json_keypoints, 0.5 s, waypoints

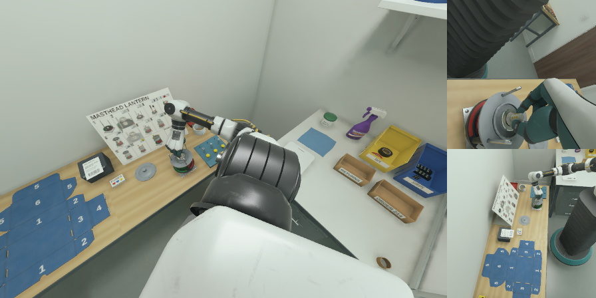R 374 -383 937, 17 6 -98, -26 97 1, 2, tips 15 35 124, 16 59 125, 7 45 63, -10 43 56, -22 42 51. Base. Head -69 54. Camera 17 -74 1553, 22 -55 -81, -93 -37 0
{"arm": {"points": [353.4, -390.4, 1054.8, 376.5, -394.0, 936.6, 370.6, -372.5, 936.9], "thumb": [14.9, 34.8, 124.1], "index": [15.7, 59.0, 125.3], "middle": [6.5, 45.1, 63.1], "ring": [-10.4, 43.4, 55.6], "little": [-22.0, 42.0, 51.0]}, "base": [0.0, 0.0, 0.000], "head": [-1.196, 0.940]}

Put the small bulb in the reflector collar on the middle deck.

{"arm": {"points": [353.3, -390.5, 1053.3, 377.3, -397.3, 935.0, 369.8, -369.5, 935.4], "thumb": [14.9, 30.2, 124.2], "index": [15.6, 63.5, 125.4], "middle": [6.5, 45.1, 63.0], "ring": [-10.6, 43.7, 55.3], "little": [-21.4, 41.3, 51.1]}, "base": [0.0, 0.3, 0.000], "head": [-1.195, 0.940]}
